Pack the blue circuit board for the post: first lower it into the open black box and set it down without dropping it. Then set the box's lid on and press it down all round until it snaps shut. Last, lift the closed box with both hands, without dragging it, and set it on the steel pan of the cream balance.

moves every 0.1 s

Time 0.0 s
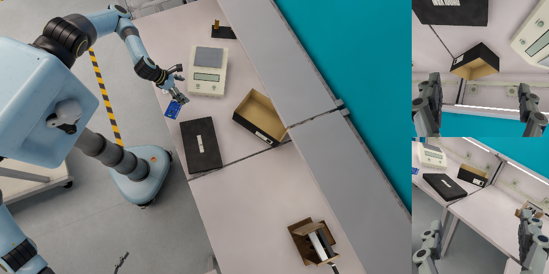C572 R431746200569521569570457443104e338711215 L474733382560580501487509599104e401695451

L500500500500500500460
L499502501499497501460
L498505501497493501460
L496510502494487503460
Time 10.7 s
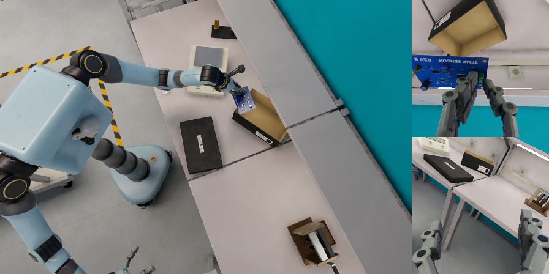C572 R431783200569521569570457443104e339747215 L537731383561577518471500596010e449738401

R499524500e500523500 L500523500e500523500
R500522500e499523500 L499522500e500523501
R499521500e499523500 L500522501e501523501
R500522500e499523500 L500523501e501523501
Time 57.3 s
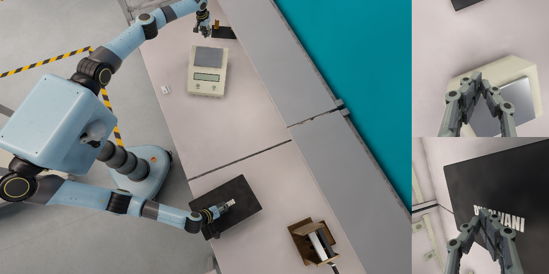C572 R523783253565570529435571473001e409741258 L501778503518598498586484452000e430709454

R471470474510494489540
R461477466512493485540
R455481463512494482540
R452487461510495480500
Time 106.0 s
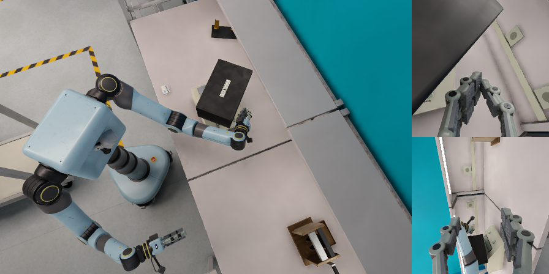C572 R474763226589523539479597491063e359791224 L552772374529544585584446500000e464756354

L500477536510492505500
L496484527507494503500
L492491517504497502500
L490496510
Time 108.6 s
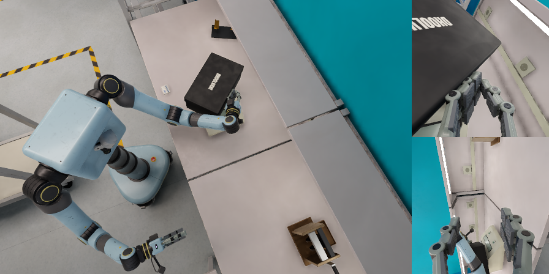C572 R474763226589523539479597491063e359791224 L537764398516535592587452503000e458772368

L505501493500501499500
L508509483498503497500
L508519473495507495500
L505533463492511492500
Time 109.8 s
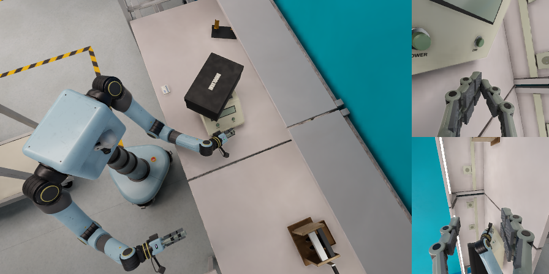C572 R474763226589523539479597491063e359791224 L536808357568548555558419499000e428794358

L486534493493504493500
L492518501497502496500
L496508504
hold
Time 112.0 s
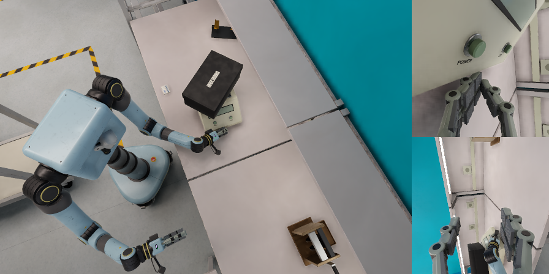C572 R475763226589523539479597491063e359791224 L527815363570547553554416503000e415801365

L491500511500497501500
L491500512500496501500
L491500513
R500499501 L491500513501497500500
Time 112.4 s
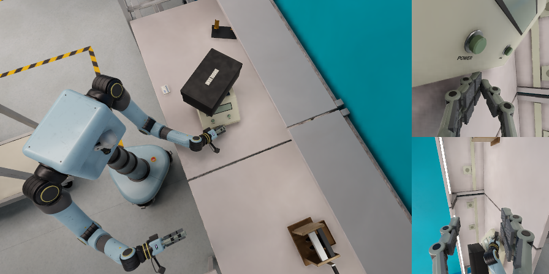C572 R475763226589523539479597491063e359791224 L524815366568548556554416506000e414802366

L491500513501497500500
L492500513501496500500
L492500513
L492500513501497500500
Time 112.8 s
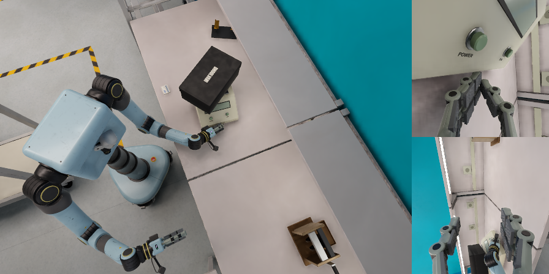C572 R475763225589523539479597491063e359791224 L521815370567547558553416508000e412802368

L492500513501496500500
L492500513
L492500513501497501500
L492500514501497501500
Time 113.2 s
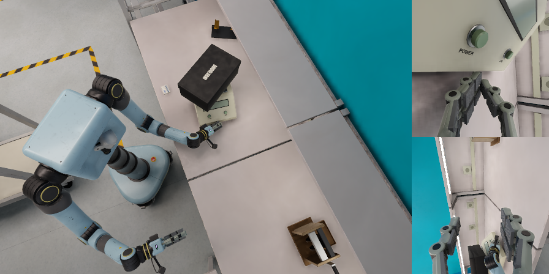C572 R475763225589523539479597491063e359791224 L519815373565547560553416509000e410803371

L493500514501496500500
L493500513
L493500513501497500500
L492500513501497500500
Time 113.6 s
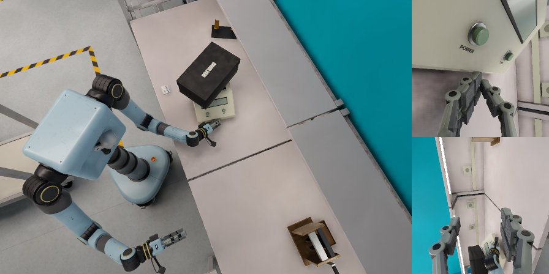C572 R475763225589523539479597491063e359791224 L516815377563547562553416511000e409804373

L493500514501496500500
L493500513
L493500514501497501500
L493500513501497501500
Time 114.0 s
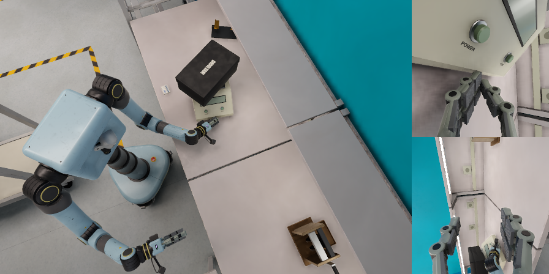C572 R475763225589523539479597491063e359791224 L514815380561547564552416512000e408804375

L494500514501497500500
L494500513501497500500
L494500514501497500500
L494500513501497500500
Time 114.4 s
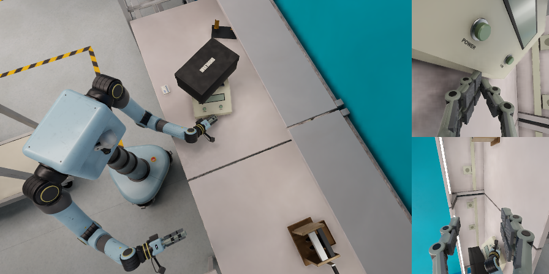C572 R475763225589523539479597491063e359791224 L512815384558547566552416514000e407804378

L495500511
L497500509501498500500
L498500507
hold
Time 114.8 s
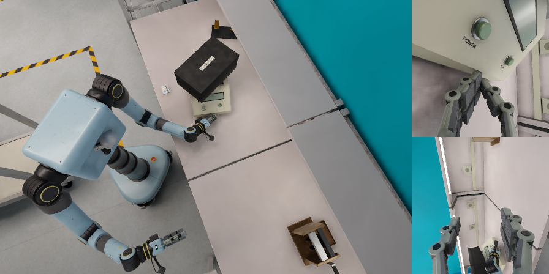C572 R475763225589523539479597491063e359791224 L511815386557547567552416515000e407804379

hold
L498500506
L497500507500500500500
L496500510
L494500511501501501500
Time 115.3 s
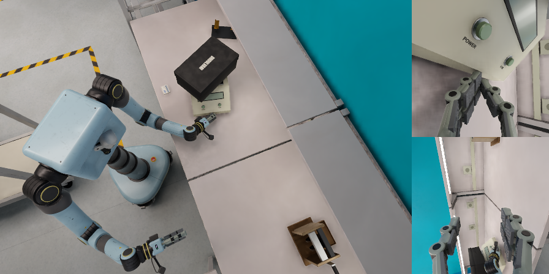C572 R475763225589523539479597491063e359791224 L510815387558547567552416515000e406804381

L493500513501502501500
L493500512501502500500
L494500512501501500500
L493500512501501500500
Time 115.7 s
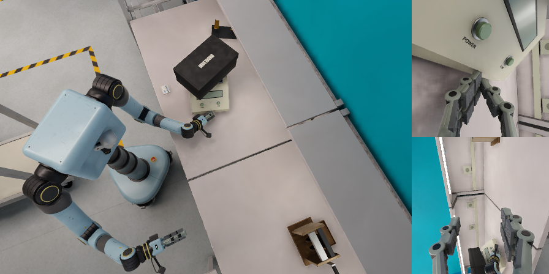C572 R475763225589523539479597491063e359791224 L508815390560547565552416513000e403805386

L493500513501502500500
R499499502 L493500513
L493500513501501500500
L494500512501501500500
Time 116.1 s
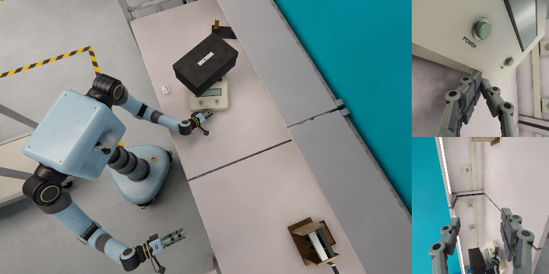C572 R475763226589523539479597491063e359791224 L505815393562547563553416512000e400805391

L494500512
L494500513
L494500513501500501500
L494500513
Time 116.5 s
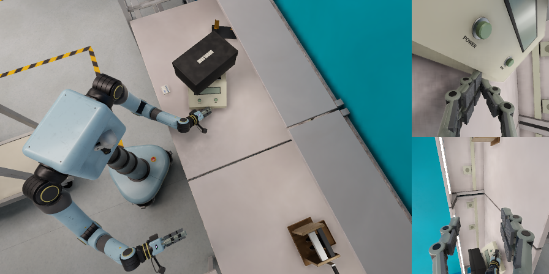C572 R475763226589523539479597491063e359791224 L503815397562548562553416511000e399804396

L494500513501500500500
L494500512
L495500512501500500500
L495500513
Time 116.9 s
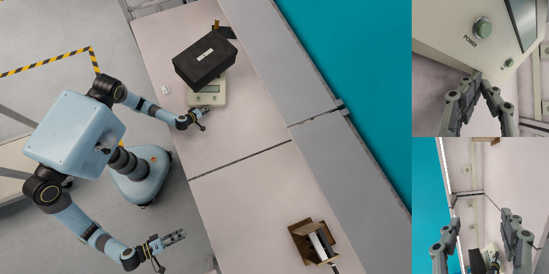C572 R475763226589523539479597491063e359791224 L501815400563547562553416510000e397803401

L495500513501501500500
L495500513
L495500513
L496500513
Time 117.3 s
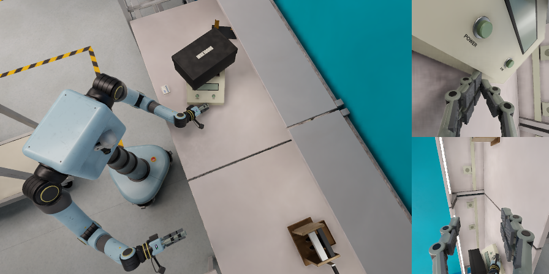C572 R474763226589523539479597491063e359791224 L499815403564547561553416510000e395801408

L496500513501500500500
L496500513
L496500513
L496500513501500500500
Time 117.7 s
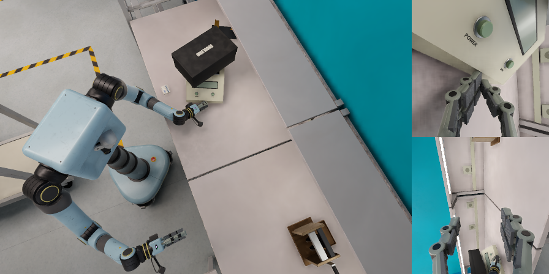C572 R475763226589523539479597491063e359791224 L498815407564547561553416509000e395799413

L497500513
L497500513
L497500513501500500500
L497500513501501501500
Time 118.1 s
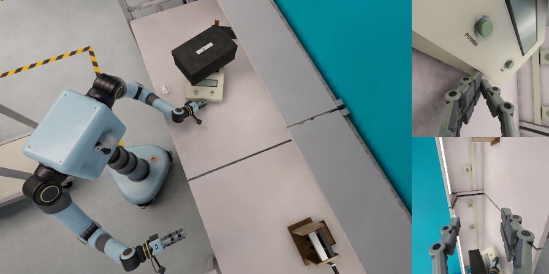C572 R475763226589523539479597491063e359791224 L497815410565547560553416509000e394797419

L498500513
L498500514
L499500514501500500500
L499500514
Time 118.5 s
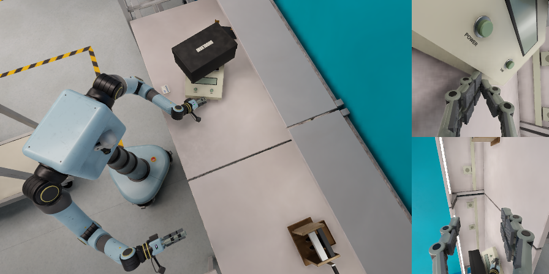C572 R474763226589523539479597491063e359791224 L496815414565548559554416509000e394793426

L499500515
L499500515501501500500
L500500515
L500500514
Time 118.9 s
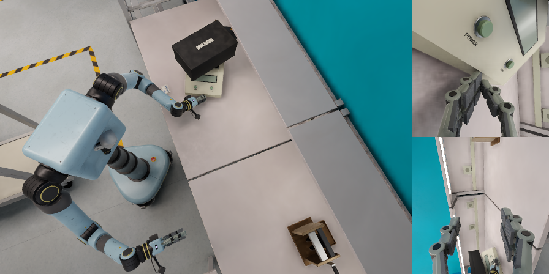C572 R474763226589523539479597491063e359791224 L495815418566548558554416508000e395788433

L501500512
L500500510
hold
hold
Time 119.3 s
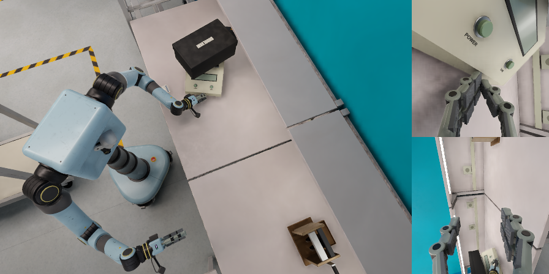C572 R474763226589523539479597491063e359791224 L495815420566548558554416508000e396785436

hold
L501500503
L500499500
L499496494
L498493486
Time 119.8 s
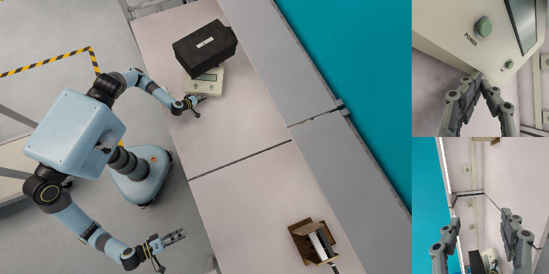C572 R475763226589523539479597490063e359791224 L495814419566547559554416508000e396786435

L498490476
R500500500 L498486470501500500540
L497481466500500500540
L497478465500500500540
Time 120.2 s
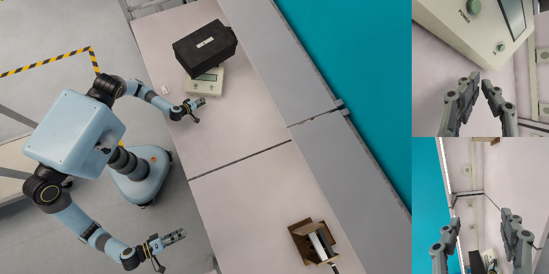C572 R475763226589523539479597491063e359791225 L494809408566547559554416507010e394796421

R499499500 L497474466500500499540
L497472468500500500540
L498472470500500500536
R500500500 L498474473
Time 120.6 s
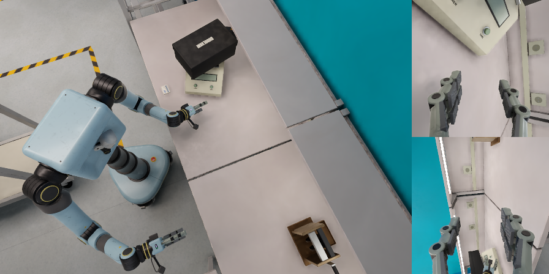C572 R474763226589523539479597491063e359791224 L493800397566548559554416507058e394804399

L498480480
L499486487
L500493494
hold
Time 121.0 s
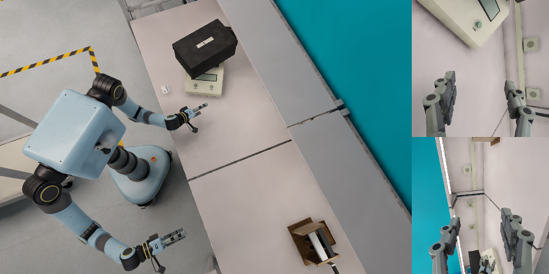C572 R475763226589523539479597491063e359791224 L493792389565548559554416508073e395806386

hold
hold
hold
hold
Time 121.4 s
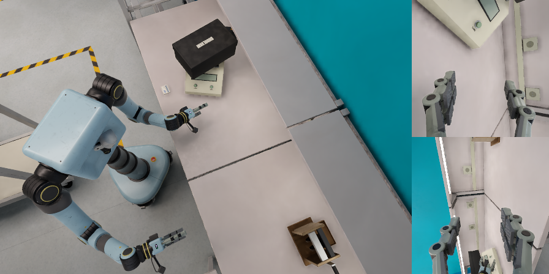C572 R475763226589523539479597491063e359791224 L493792389566547559554416507073e395806386

hold
hold
hold
hold
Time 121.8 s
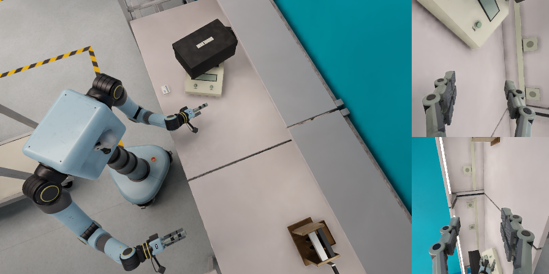C572 R475763226589523539479597491063e359791224 L493792389566547559554416507073e395806386

done
